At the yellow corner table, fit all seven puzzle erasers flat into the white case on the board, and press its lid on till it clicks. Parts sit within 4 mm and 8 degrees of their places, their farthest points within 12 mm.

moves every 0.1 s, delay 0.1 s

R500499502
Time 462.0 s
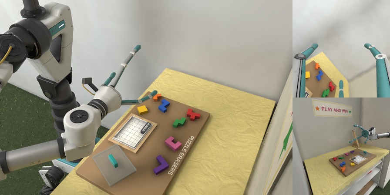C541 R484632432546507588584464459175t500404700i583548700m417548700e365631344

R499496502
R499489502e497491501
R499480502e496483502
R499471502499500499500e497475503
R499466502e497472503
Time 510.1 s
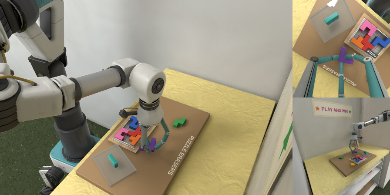C541 R494684396500600500560500580019t500486699i515509699m486508699e417588352

R474499533500557500500e494506497
R474500533501557500500e495508498
R474500533501557500500e498509500
R474501533501557500500
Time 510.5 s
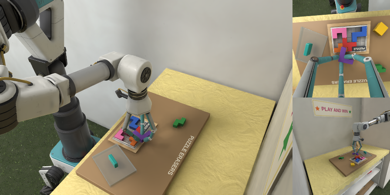C541 R485684408500600500597500525019t500486699i515509699m486508699e416590351

R474502533500557501500
R475503533500556501500
R477503530500551501500
R480502526500544500500e501509501
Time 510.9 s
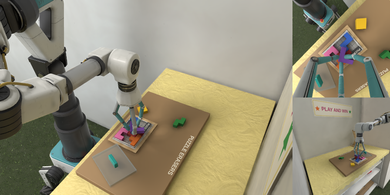C541 R477685419500600500592500460019t500486699i515509699m486508699e417595352

R484502519500534500500
R488501515500525500500m507497498
R493501509500515500500
hold
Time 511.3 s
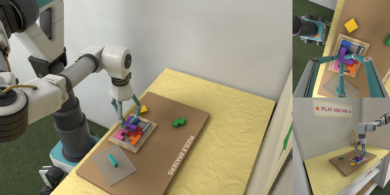C541 R472686425500600500569500428019t500486699i515509699m487508699e419597353

hold
hold
hold
R500499502500501500500t500504499i495497499m506497498
R500500502m505497498
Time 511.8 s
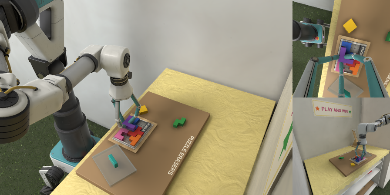C541 R471686426500600500566500425019t500486699i515509699m487508699e418598353

R499501502
R499502501t500503499
R499502501i495497498
R500503501m504497498
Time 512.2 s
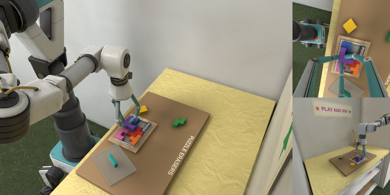C541 R471687426500600500566500425019t500486699i516509700m487508699e418598353

R500503501
R500503501m504498499
R500502501
R499501502
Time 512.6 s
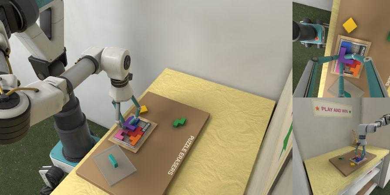C541 R471688426500600500566500425019t500486699i515509699m486508699e418599353

R499501502i496498499
hold
hold
Rt500502499i497498499m503498499
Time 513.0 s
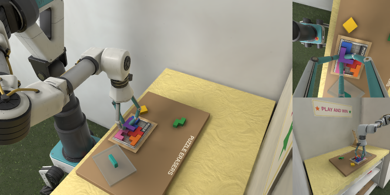C541 R471689426500600500566500425019t500486699i515509699m486509699e419599354

Rt500501500i499499500m501499500
R500500501t500499500i501500500m499500500
Rt500499500i501501500m499501500
Rt500498500i502501500m498501500
Rt500497500i503502500m497502500
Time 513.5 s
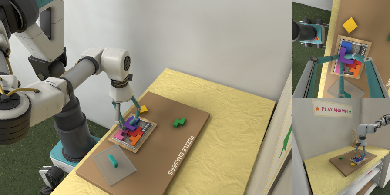C541 R471689426500600500566500425021t500484700i516509699m486509699e419599354

Rt500494500i505503500m495503500
Ri505503500m495503500
R499499501i505503501m495503501
R499493501t500494500i509505501m491505501
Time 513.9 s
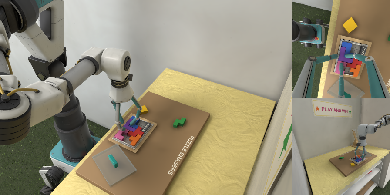C541 R471689426500600500566500425032t500478700i520512699m482511699e419599354

R500487502501500499500i509505501m490505501
R502486504507500497500i505503500m495502500
R503489506514500496500i498499500m501499500
R504493506519500494500i495497500m503498500
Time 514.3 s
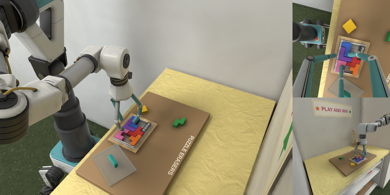C541 R472685427502600504566502425048t500473700i529517700m473515700e414598351

R505495506520500494500
R504500505514500495500
R502505504
R501508502502500499500
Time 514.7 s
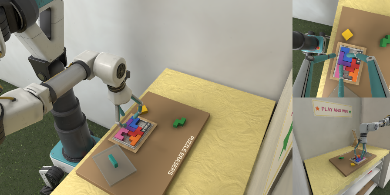C541 R474684429508597524566513426042t500473700i524514700m476514700e404600348

R500508502
hold
hold
R500496501
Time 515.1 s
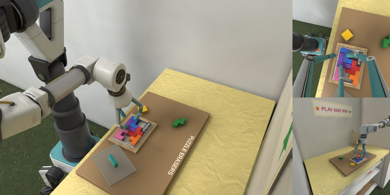C541 R474687430509596525566513426042t500473700i524514700m476514699e404602348

R500493502
R500493501
hold
R499498501
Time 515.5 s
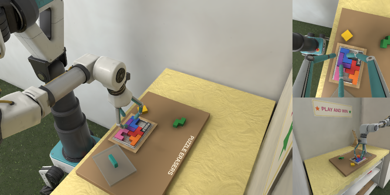C541 R474685430509596525566513426042t500473700i524514700m476514700e404601348

hold
hold
R507498502499498500500t500495500i505503500m496503500e506495501
R515498503498495500500t500492500i507504500m493504500
R526497504496491501500
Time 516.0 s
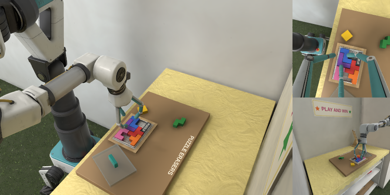C541 R476685430508597525568513428051t500468700i528516700m473516700e407600349

R535497504495488501500
R545497505493485501500
R553498506492482501500
R558499507491481501500e557492534
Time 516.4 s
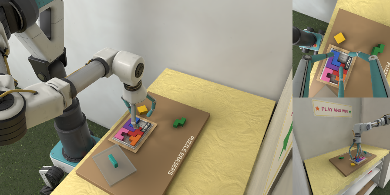C541 R490685430503598519579509439058t500465700i530518700m469518700e422598355

R560501508491480500500e554493537
R560503507491480499500e551494540
R558505507491480498500e546497541
R552506506492482498500
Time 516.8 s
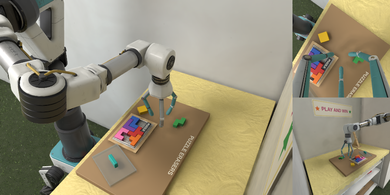C541 R511686431499600509591505459058t500465700i530518700m469518700e441596369

R544506505493484498500
R534505504494488498500
R525504503495491498500
R514502502
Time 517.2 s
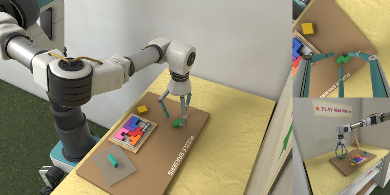C541 R524688431499600501597501474058t500465700i531518700m469518700e451596379

hold
hold
hold
hold
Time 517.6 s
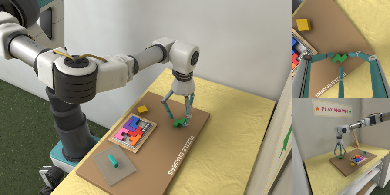C541 R526689431500600500597500476058t500465700i531518700m469518700e452596380

hold
R500504502t500505500i495497500m505497500
R500509501
R500510501t500505500i495497500m505497500
Rt500505500i495497500m505497500
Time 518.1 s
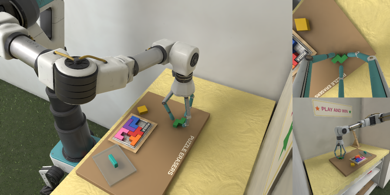C541 R526691431500600500597500476047t500470700i526515700m474515700e452598381

Rt500505500i495497500m505497500
Rt500505500i495497500m505497500
Rt500501500i499499500m501499500
Rt500505499i493496498m506496498
Rt500505498m507496497
Rm507496498
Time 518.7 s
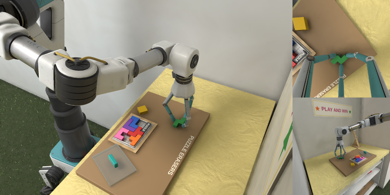C541 R526692431500600500597500476039t500474700i522513700m478513700e452598381

hold
hold
hold
R499494502
R499489501
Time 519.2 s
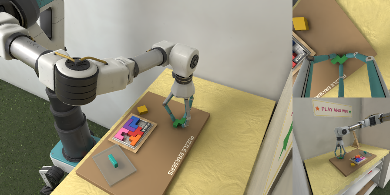C541 R526692431500600500597500476038t500474699i522513700m478513699e452598381

R498483501
R496481500500499500500
R491484498500494500500
R484489495500488500500e490491486
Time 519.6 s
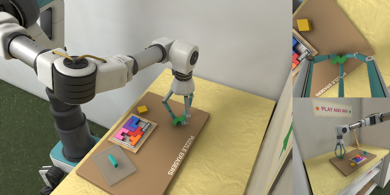C541 R525687431500600500597500477038t500474699i522513700m478513700e451595379

R474494491500479500500e485492480
R464495488500471500500e477493473
R453495484500462500500e470492467
R445495480500456500500
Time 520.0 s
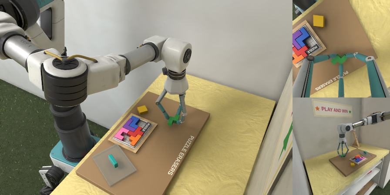C541 R516685428500600500600500503038t500474699i522513700m478513700e444593371

R440497478500452501500
R438499478500450501500
R438501479499449501500
R439502479499450500500e452495469
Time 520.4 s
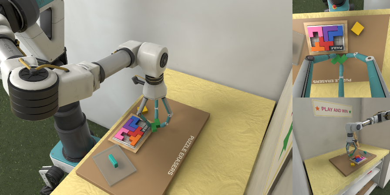C541 R496684421500600500583499556038t500474699i522513700m478513700e428591358

R446503482500455500500e456493474
R453503484500461501500e462495480
R464503488500470501500
R473502492499478501500
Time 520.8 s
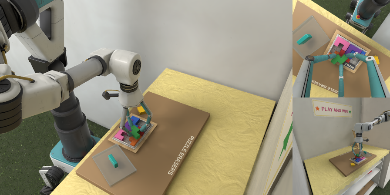C541 R477685414500600501543499590038t500474699i522513700m478513700e414589350

R484501496499487501500
hold
hold
R500499501500500500500
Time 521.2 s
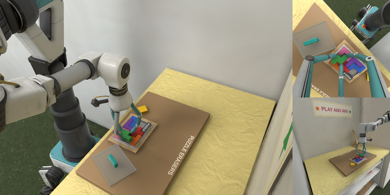C541 R472686413500600500529500596038t500474699i522513700m478513700e411589349

hold
hold
R500500502
Rt500503500i494497498m506497499
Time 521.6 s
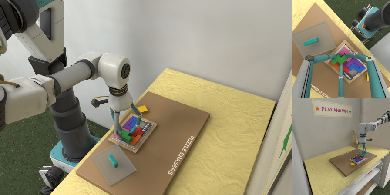C541 R472686413500600500529500596038t500474699i522513700m478513700e411589349

R501501502m505497499
R500501501
R500502501i496498498
R499503501i496498499m505498499
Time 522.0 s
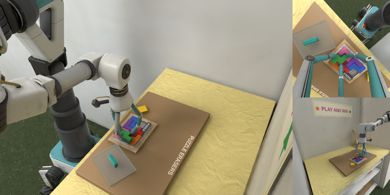C541 R472687413500600500529500596039t500473700i522513699m478512700e411590349

R500503502t500503499
R500503502
R500503502
R499502501
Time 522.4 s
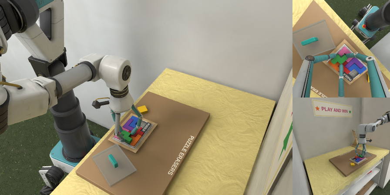C541 R472688413500600500529500596039t500474699i522513699m478513700e412590349

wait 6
R499500501
hold
hold
Rt500501500i498499500m502498500
R499501502t500501500i499500500m500500501
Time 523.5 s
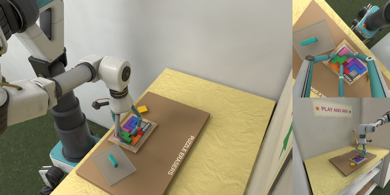C541 R472689413500600500529500596039t500473699i523513700m478513700e411591349

Rt500499500i501500500m499501500
Rt500498500i502501500m498501500
Rt500497500m498502500
Rt500497500i503502500m497502500
Ri505503500m495503500
